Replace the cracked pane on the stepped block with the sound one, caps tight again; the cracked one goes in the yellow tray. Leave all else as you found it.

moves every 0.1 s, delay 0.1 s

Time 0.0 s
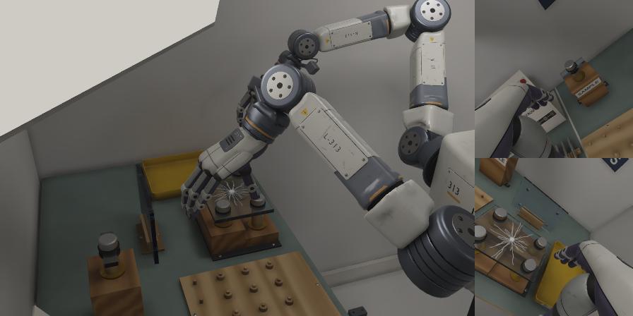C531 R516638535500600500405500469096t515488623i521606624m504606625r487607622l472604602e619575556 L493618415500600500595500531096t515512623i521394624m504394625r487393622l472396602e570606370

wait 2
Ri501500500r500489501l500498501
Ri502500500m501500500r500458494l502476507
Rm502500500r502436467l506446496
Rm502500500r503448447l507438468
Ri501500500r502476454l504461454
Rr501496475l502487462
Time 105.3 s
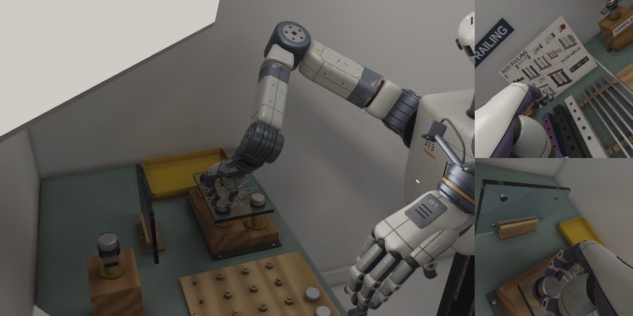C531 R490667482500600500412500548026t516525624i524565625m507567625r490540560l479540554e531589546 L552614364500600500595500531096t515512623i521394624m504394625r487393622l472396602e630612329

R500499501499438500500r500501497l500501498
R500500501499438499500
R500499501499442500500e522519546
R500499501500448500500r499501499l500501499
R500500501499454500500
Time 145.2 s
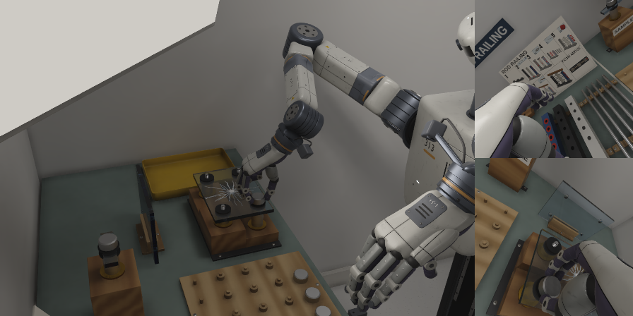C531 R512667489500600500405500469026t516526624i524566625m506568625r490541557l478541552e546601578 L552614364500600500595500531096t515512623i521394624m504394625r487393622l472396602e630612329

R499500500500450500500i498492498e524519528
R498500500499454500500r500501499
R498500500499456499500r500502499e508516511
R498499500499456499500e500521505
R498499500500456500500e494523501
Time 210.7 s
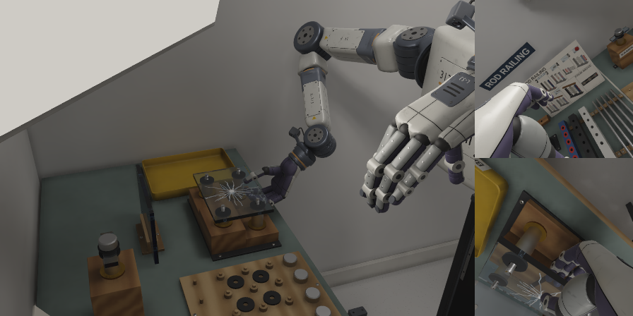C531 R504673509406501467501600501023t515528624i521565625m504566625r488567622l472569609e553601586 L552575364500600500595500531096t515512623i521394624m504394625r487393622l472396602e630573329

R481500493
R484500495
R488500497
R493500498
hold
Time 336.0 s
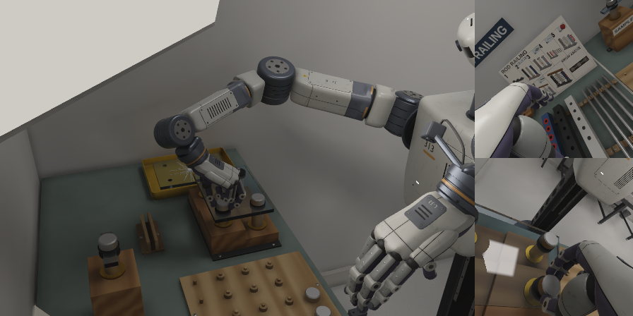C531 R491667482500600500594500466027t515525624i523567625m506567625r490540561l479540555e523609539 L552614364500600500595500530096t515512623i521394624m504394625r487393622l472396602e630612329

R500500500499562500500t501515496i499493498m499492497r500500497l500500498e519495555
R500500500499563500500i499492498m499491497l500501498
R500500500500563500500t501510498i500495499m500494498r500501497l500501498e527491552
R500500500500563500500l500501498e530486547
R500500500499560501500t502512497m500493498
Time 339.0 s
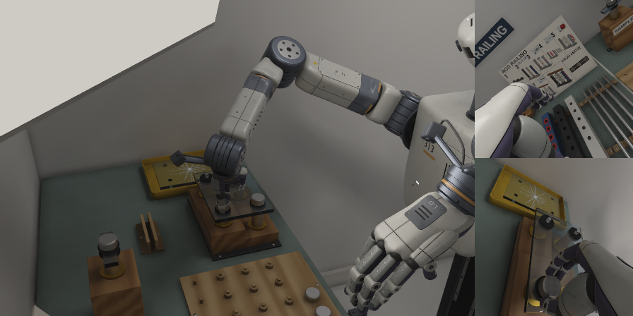C531 R490667482499600500487500599033t514521624i524569625m506570625r490543556l478542551e526592527 L552614364500600500595500531096t515512623i521394624m504394625r487393622l472396602e630612329

R501500500500438499500t501496500i500506500r500499503l501497504
R501500500500437500500m501503500r500498506l500499504e513492544
R500500500500437500500r500499505l500500502
R501500500500437500500r500500504l500500502e515511558
R501500500500438500500r500500502
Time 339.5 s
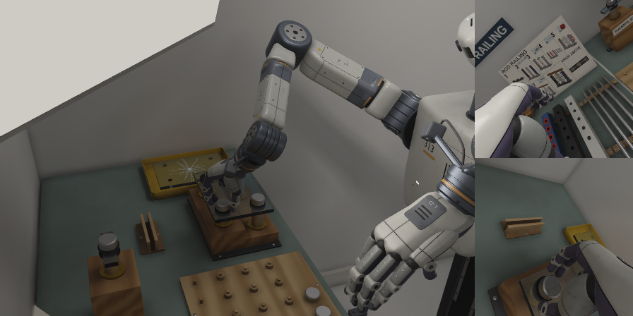C531 R491667482500600500408500539043t515517624i524575625m507576625r490541563l478540556e532590549 L552614364500600500595500531096t515512623i521394624m504394625r487393622l472396602e630613329

R500500501500437500500r500500502l500500502
R499500501500439500500
R499500501499445500500r500500502l501500502
R499500501499451500500e516515529
R499500501499455500500
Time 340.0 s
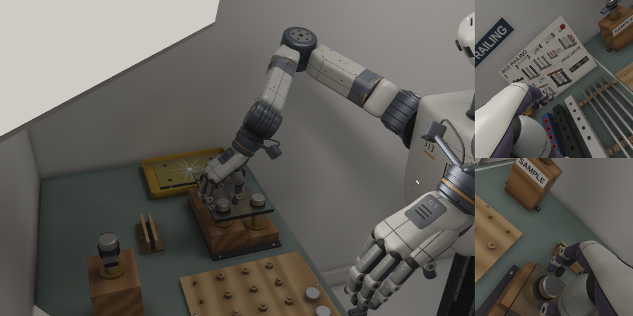C531 R491667482500600501415500447044t515517624i524575625m507576625r490541566l479539559e540600571 L552614364500600500595500531096t515512623i521394624m504394625r487393622l472396602e630612329

R498500500499458500500l500500501
R498500500499458500500e499526509
R499500500500458500500
R500501501500457500500
R500500500500455500500
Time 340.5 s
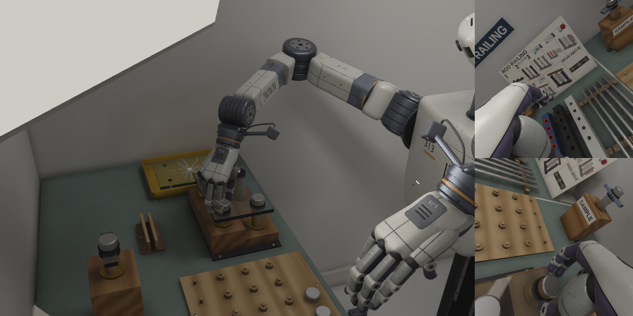C531 R491667482500600501470500405044t515517624i524575625m507576625r490541566l479539560e540610574 L552614364500600500595500531096t515512623i521394624m504394625r487393622l472396602e630612329

R500500500500450500500
R500500500500444500500
R500501499500439500500e472510459
R500500499500437500500
R500500499500437500500e473501445
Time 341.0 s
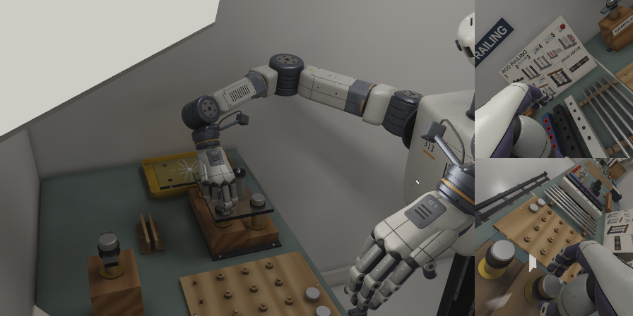C531 R491667482499600500557500418043t515517624i524575625m507576625r490541566l479539560e529616559 L552614364500600500595500530096t515512623i521394624m504394625r487393622l472396602e630612329

R500500500501436500500
R500500500501436500500e481498443
R500500500502436500500t500502500i500499500m500498500e487494447
R500500500502437501500t500512500i500489500m500489500e492483452
R499500500502437501500t501505499i500498500m500497499r500500499e498473458
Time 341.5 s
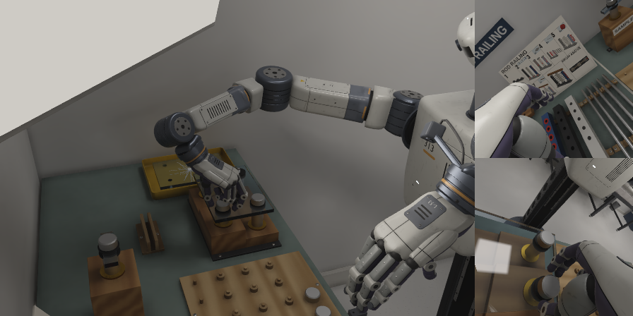C531 R491667482500600499600500509038t515520624i524573625m507573626r490541566l479539560e521614534 L552614364500600500595500531096t515512623i521394624m504394625r487393622l472396602e630612329

R499499501501451501500t500504500i500496500m500495500r500499500e500474471
R499499501501473500500t500502500i500499500m500499500
Rt500509499i499494499m499494499r500500499l500500499
Rt501515496i499492498m499492497r500500497l501500497
Rt501517495i499492498m500492497
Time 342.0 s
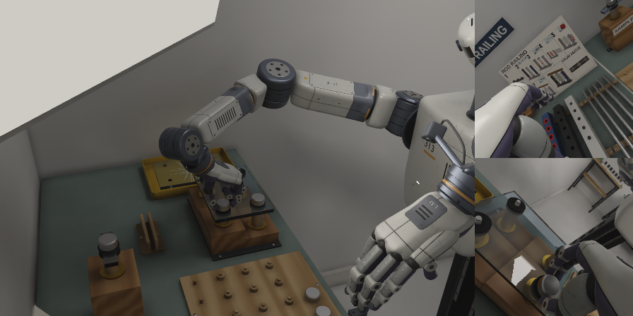C531 R491667482501600499586500551027t515526624i524568625m506567625r490540564l479539558e521608527 L552614364500600500595500531096t515512623i521394624m504394625r487393622l472396602e630612329

R500500500501506501500t502517495i499491498m500492497r500500497
R500500500500526501500r500500497l501500498
R500500501500547501500r500500497l500500498e502503522
R500500501500559500500t502516496r500500497l500500498
R500500501500562500500m500492498r500500497l500500498e508500542
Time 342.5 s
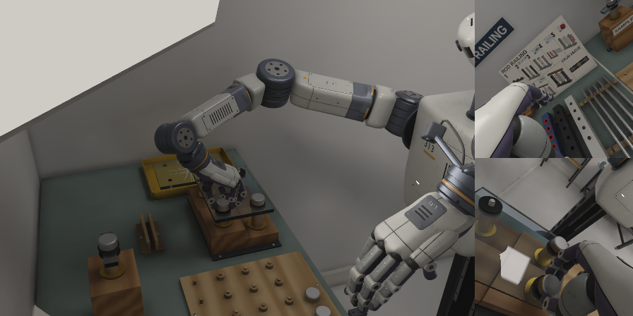C531 R490667482500600501600500493026t514526624i524567625m506567625r490540560l479539555e521609533 L552614364500600500595500531096t515512623i521394624m504394625r487393622l472396602e630612329

R500500500499563500500
R500500500499563500500r500501498l500501498e519495556
R500500500499564500500
R500500500499564500500e527490555
R501500500499563501500r499501499l500501499
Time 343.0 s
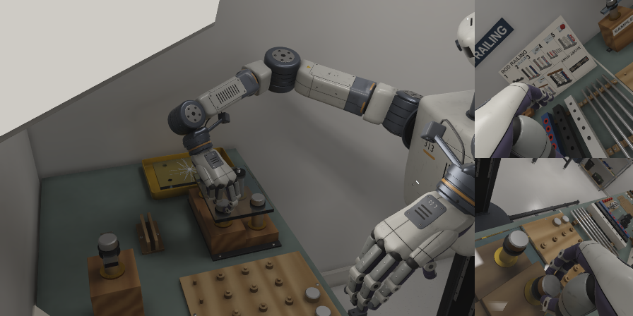C531 R490667482500600501553501415026t514526624i524567625m506567625r491541558l479540552e530607558 L552614364500600500595500531096t515512623i521394624m504394625r487393622l472396602e630612329

R501500500499561501500e530482541
R501500500499556501500
R500500500499549500500r500501499l500501499
R500500499500544500500e517468505
R500500500500539500500
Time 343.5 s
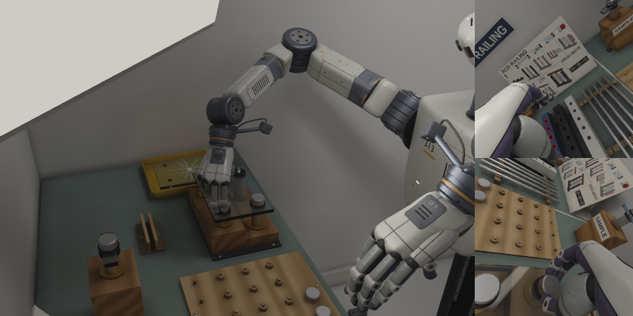C531 R490667482500600500468500405026t514526624i524567625m506567625r490542557l478542551e541597570 L552614364500600500595500531096t515512623i521394624m504394625r487393622l472396602e630612329

R501500500500535500500t503517496r500501499e510464490
R501500500500533500500e506475490
R501500499500533500500e502485491
R500500499500535500500e496499493
R500500499500537500500e491510495
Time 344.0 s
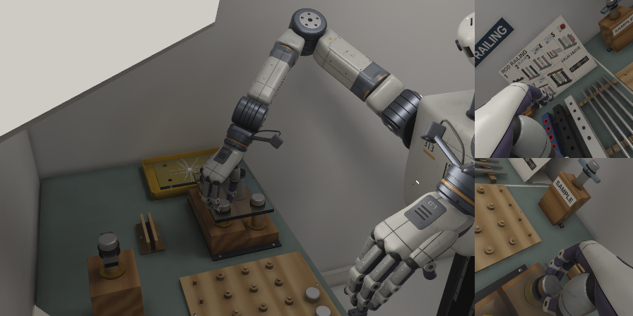C531 R491667482500600500423500437026t513526624i524567625m506567625r490543556l478542551e544587567 L552614364500600500595500531096t515512623i521394624m504394625r487393622l472396602e630612329

R500500499500541500500t505516496e485517493
R500500499500549500500e478521484
R499500499500558500500e473513468
R499500499500563500500
R499500499501564500500e476492443
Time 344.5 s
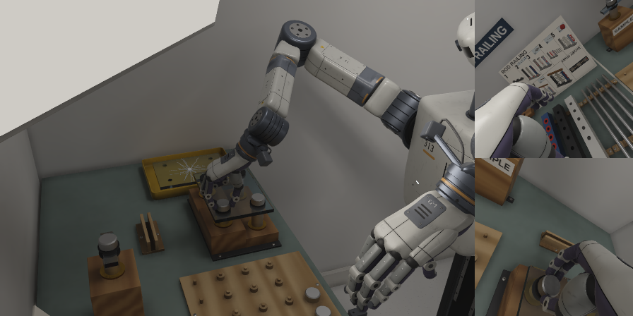C531 R491667482500600499401500514026t515525624i524567625m506567625r490543556l478542551e534593556 L552614365500600500595500531096t515512623i521394624m504394625r487393622l472396602e630612329

R500500499501564499500
R499500499500564499500e483497444
R499500499500564499500e486501448
R500500499501564499500e489503453
R500500499501564499500
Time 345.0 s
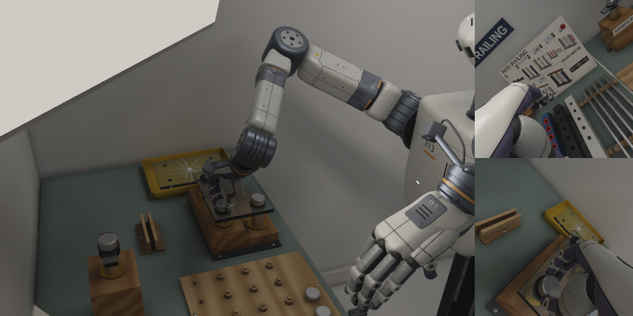C531 R491667482499600499463500593026t514525624i524566625m506567625r490543556l478542551e527591532 L552614364500600500595500531096t515512623i521394624m504394625r487393622l472396602e630612329

R500500499500558499500t503512497i499495499m500495498
R500500500500540499500t501503500i500498500m500498500
R500500500500514499500t500498500i500501500m500501500e499502493
R500500500500481499500t501496500i500503500m500503500
R500500499500455499500t501495500i500506500m500506500
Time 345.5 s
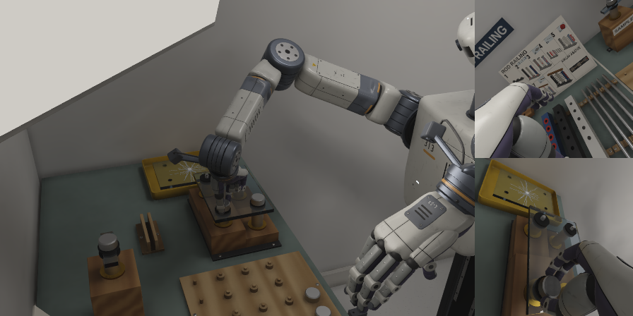C531 R490667482499600500507500600030t514523624i524568625m506569625r490543556l478542551e525594525 L552614364500600500595500531096t515512623i521394624m504394625r487393622l472396602e630612329

R500500499500441499500t501493500i500508500m500508500r500497503l500500503e509487528
R501500500500438499500t501496500m500506500r500498506l501498505
R501500501500437500500i500503500m500503500r500499505l501497505e513491543
R501500500500437500500r500500503l501498504
R501500500500437500500r500500502l500500503
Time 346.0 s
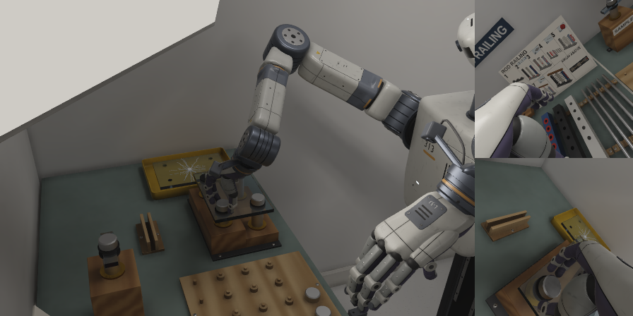C531 R490667482500600500419500559043t515518624i524576625m506576625r490541561l479539556e530590543 L552614364500600500595500530096t515512623i521394624m504394625r487393622l472396602e630612329

R501500500500437500500r500500502l500500502e517520562
R500500501500437500500r500500502l500500502
R499500501500438500500r500500502
R499500501499445500500r500500502
R499500500499451500500r500500502e516515529
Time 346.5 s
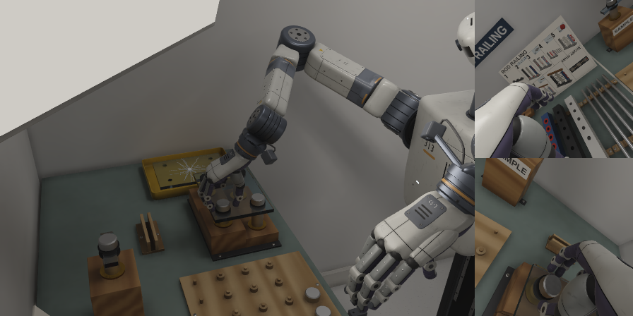C531 R491667482500600501411500455043t515518624i524575625m506576625r490540565l478539559e539599569 L552614364500600500595500531096t515512623i521394624m504394625r487393622l472396602e630612329

R499500500499455500500
R498500500499457500500
R498500501499458500500e500525510
R499500501500458500500
R499501501500456500500
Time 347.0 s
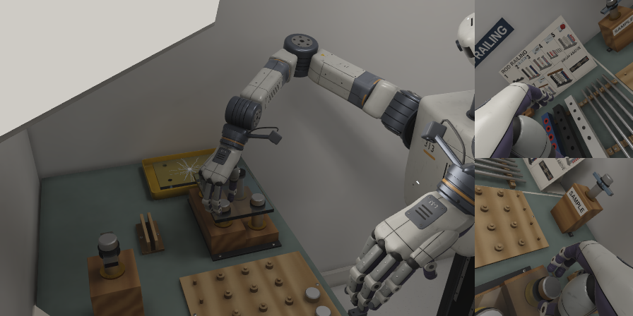C531 R491667482500600500455500411043t515518624i524575625m506576625r490540566l479539559e541608575 L552614364500600500595500531096t515512623i521394624m504394625r487393622l472396602e630612329

R499500500500455500500
R500500500500451500500
R500500500500445500500
R500501499500439500500e473510460
R500501499500437500500
